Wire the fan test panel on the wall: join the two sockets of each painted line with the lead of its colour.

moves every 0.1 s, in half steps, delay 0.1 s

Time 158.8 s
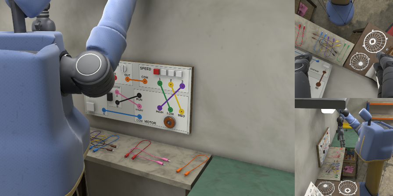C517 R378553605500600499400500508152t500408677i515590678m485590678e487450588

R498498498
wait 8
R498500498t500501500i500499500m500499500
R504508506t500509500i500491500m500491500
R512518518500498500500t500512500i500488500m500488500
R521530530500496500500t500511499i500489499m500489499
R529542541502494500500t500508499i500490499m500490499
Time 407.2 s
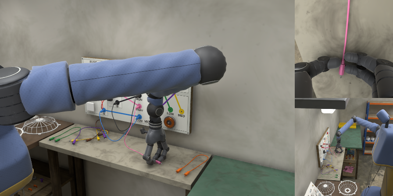C517 R508674561500600500564500577006t500482658i515509659m485513660e543540472

Ri500496501
Ri500496501
Rt500501500i500501500m500500501
Rt500510495i500494496m500493496
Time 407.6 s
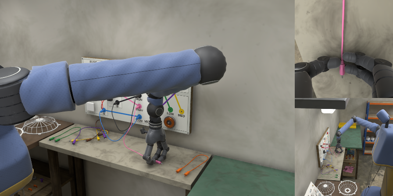C517 R508674561500600500564500577005t500482658i515506660m485513660e543540471

Rt500519490i500487492m500485492
Rt500523485i500482488m500480488
R496490498t500521486m500480489
R496472498t500521486i500484490
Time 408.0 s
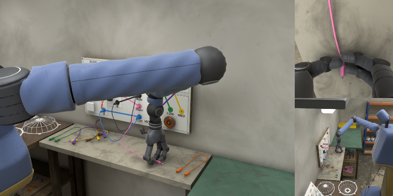C517 R508674561500600499564501577000t500487656i515502658m485512659e543540472

R494446502500496500500t500520487i500485491m500480490
R486424504500490500500t500517489i500487492m500482491
R476402512498480498500t500515491i500489494m500484493e492448506
R462388521496468496500t500513493i500491495m500486494e484434526
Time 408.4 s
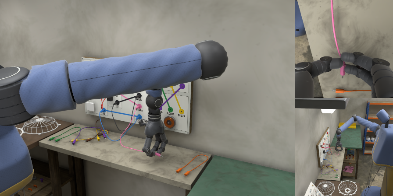C517 R506662562500600500559500580000t500487657i515502659m485512660e543536470

R447382529496456496500t500515491i500489493m500484492e477430536
R437382531496448496500t500518488i500487491m500482490e471426541
R429386535496442494500t500520487i500485490m500480489e463424553
R423392539496434492500t500522484i500483488m500478487e457426561
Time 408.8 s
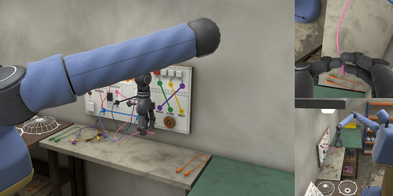C517 R495636568504600499528500596000t500487658i515502659m485512661e538519476

R413404544496426492500t500523483m500477486e453430565
R401418548498416490500i500483487e447434569
R395436550500408488500e449444565
R393446552504406490500e451452555
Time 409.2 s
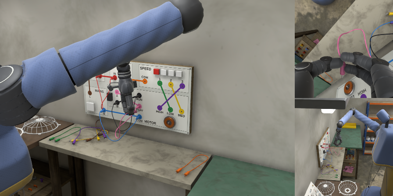C517 R475617578512599503468501595000t500487658i515502659m485512660e527502490

R401454548506412492500e447440541
R415462538506424494500e449436527
R435470539506440496500e466460517
R461480545504456498500
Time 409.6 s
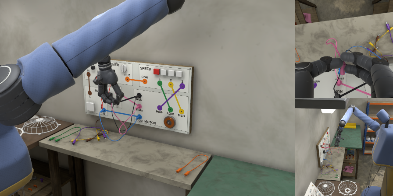C517 R455608588513598515418502558000t500487658i515501659m485512660e514488501

R487492556502474500500
R511500564502490500500
R519504572t500522484i500484488m500478487
R519506576e485516536
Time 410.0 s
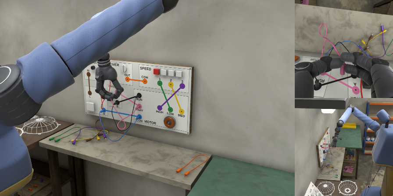C517 R454607601510598518410502543000t500487658i515501659m485512660e510487506

R503504572502500500500t500523483i500483488e477514544
R473500563e469510549
R457498547t500522484e465506547
R459498531t500520486i500486490m500480489
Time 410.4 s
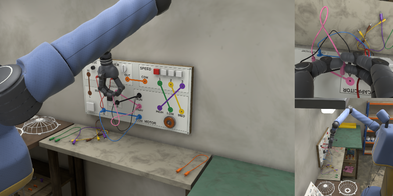C517 R452608617510598518410501543000t500487658i515501659m485512660e504489516

R472498517t500518488i500487492m500482490
Rt500515491i500490494m500485492
Rt500512493i500493496m500487494
Rm500488494
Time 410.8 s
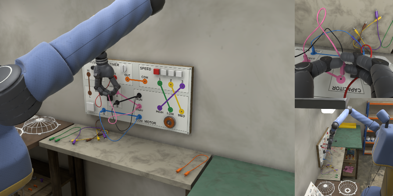C517 R448608620510598518410502543000t500487659i515501659m485512661e499490522

R496496500
hold
hold
R496498500
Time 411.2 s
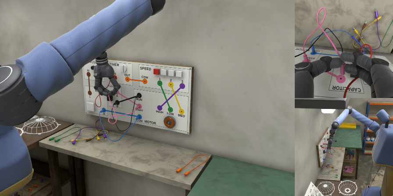C517 R448608620510598518410501543000t500486659i515501659m485512661e499490522

hold
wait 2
R500502508500504500500
R504506516500508502500
R508510522502510502500
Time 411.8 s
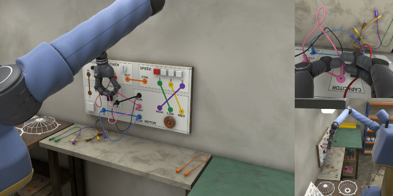C517 R448609622510598518411501545000t500486659i515501659m485512661e499490522

R510512522502510502500
R508510518502508500500
R504506512
R502504508
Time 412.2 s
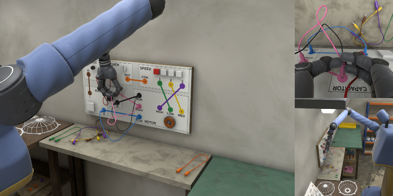C517 R451612627510598518414500550000t500486659i515501659m485512661e499494525

R500504506
R500502506
R502500506
R500500504
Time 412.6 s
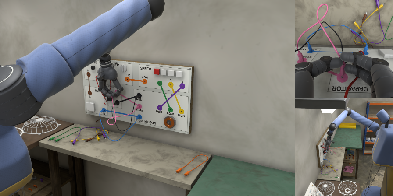C517 R452613628510598519414500550000t500486659i515501659m485512661e499495526

Rt500515491i500491494m500485492
Rt500517489i500489493m500483491
Rt500519487i500487491m500481489
Rt500521485i500485490m500480488
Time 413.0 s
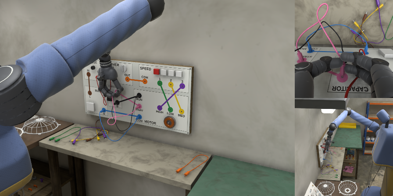C517 R452613628510598519414500550000t500486659i515501659m485512661e499495526

Rt500523483i500484488m500478486
Rt500524482i500483487m500477485
R500492502e496496502
R500486502m500477486
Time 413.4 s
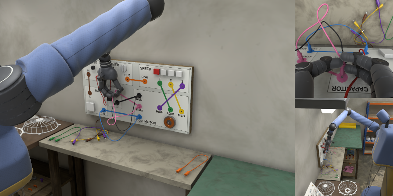C517 R452613628510598519414500550000t500487659i515501659m485512661e499495526

R500484504
R500484506
R502488510
R504490512500500500500
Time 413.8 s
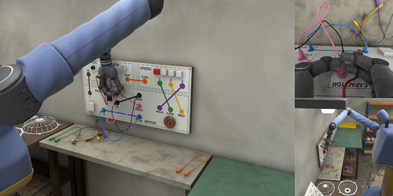C517 R452611629510598518413500550000t500487659i515501659m485511661e498493526

R508492516
R508492518
hold
hold
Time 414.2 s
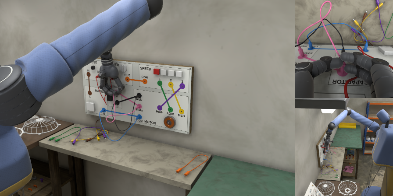C517 R453611630510598518413500550000t500487659i515501659m485512662e497494527

R500494506i500483488
R496496500t500517487i500491492m500484489
R496496498t500503496i500507498m500498495
Rt500493499i500518500m500508498
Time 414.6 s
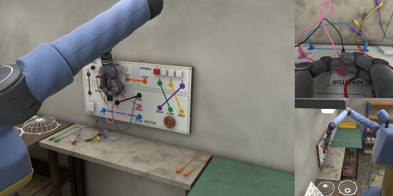C517 R453611630510598518413500550000t500487659i515502659m485512661e498494526

Rt500490500i500520502m500509499
R496492498t500490502i500515503m500509501
R490484486t500495501i500506501m500507501
R483474472t500499500i500501500
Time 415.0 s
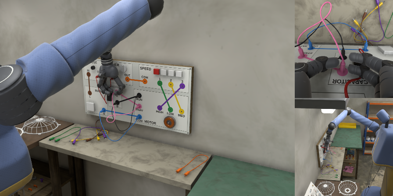C517 R453610630510598518413500550021t500477659i515521660m485521660e498494526

R473472453t500501500i500499500m500500501e506480480
R463478437m500498500e510478474
R469484427496490502500t500501500e521486466
R483486424492478504500e531492457
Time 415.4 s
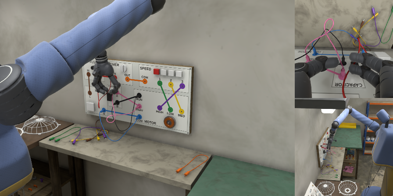C517 R447605618510598519413500549021t500477659i515521660m485522660e500489521

R502488418486466506500m500499500e539494447
R516490412482452506500e541496441
R532494401478436504500e543494433
R546500391478422502500e539492429
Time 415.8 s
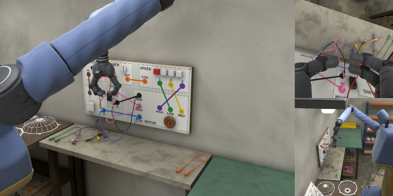C517 R449604599502599511402500520020t500478659i515521660m485521660e507486509

R560516403482418500500e539498433
R570530421488418498500e539508439
R577540435492420498500e539514441
R581544444496420498500e539520441
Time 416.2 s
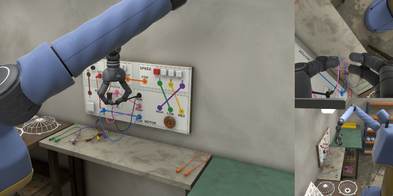C517 R463608579500600501409500459020t500478659i515521660m485521660e516485493

R581546446498422498500e539524441
R581546448498424498500e537524441
R579546448498424498500e535526441
R579546450500424498500e533526441
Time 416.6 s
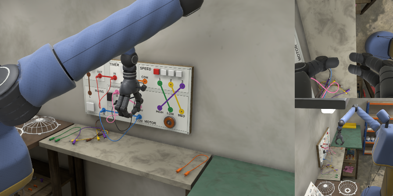C517 R482619568499600500448500415020t500478659i515521660m485521660e525489479

R579544450500424498500e531526441
R577544449500426498500e527526443
R577544449500426498500e525526444
R577542451500426498500e521526450
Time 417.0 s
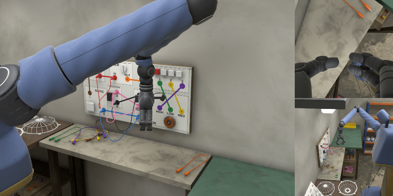C517 R499630557499600500503500400020t500478659i515521660m485521660e531495466

R575542451498428498500
R575544449498428498500
R575542449500428498500
R571540453500430498500e529560441
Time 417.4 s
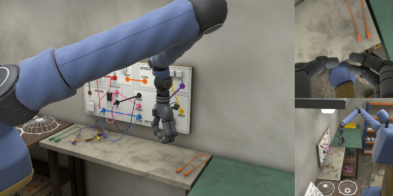C517 R519642544499600500561501421020t500478659i515521660m485521660e537502451

R565536457500436498500e533582439
R549528467500452498500e527576449
R530518479500468498500e519556464
R512506490500484498500e508530486
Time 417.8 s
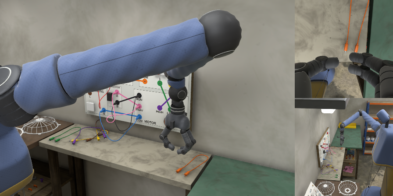C517 R530648538499600500585501447020t500478659i515521660m485521660e542514441

hold
R496496500
R498496498500500500500
hold
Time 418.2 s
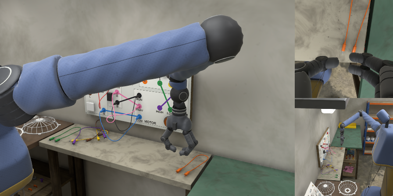C517 R531649537500600500587500451020t500478659i515521660m485521660e543517439

hold
hold
R496498502
R498510506498500498500e506522512
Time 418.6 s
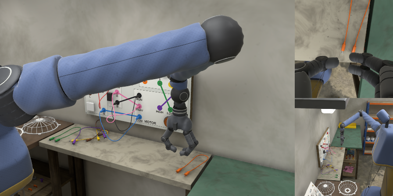C517 R532649537500600500587501451020t500478659i515521660m485521660e543517439

R500524508496502494500e510540524
R504544514494504492500e511552536
R506556520492504490500e509550550
R506564520492504490500e503540562
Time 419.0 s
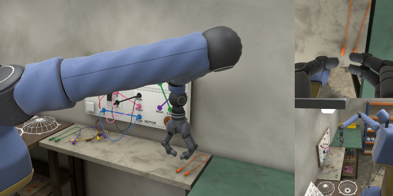C517 R533657540504600497586495449020t500478659i515521660m485521660e544524444

R504564518494504490500e501540558
R500554512e503548534
R500540504498502496500e504540518
R500528500
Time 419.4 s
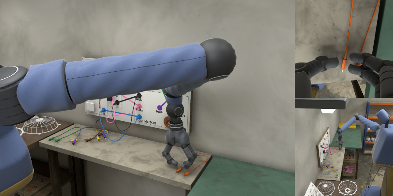C517 R534671543509599492584488448020t500478659i515521660m485521660e545533456

R498518500
R496508500
hold
Rt500498502
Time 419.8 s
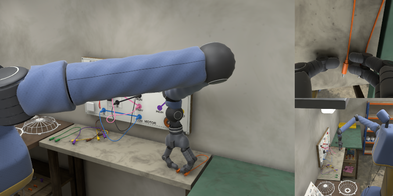C517 R534674543509599492584488447018t500480657i515521660m485521660e545536458

Rt500498503
Rt500501503i500496500m500495500
Rt500502502i500495500
Rt500503502i500495500m500495500
Rt500503501i500495500m500495500
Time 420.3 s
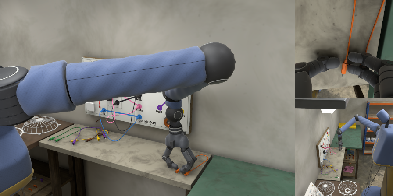C517 R534674543509599492584488448014t500481657i515518660m485518660e545536458

Ri500495500m500495500
Rt500502501i500495500m500495500
Rt500497501i500495500m500500499
Ri500495500
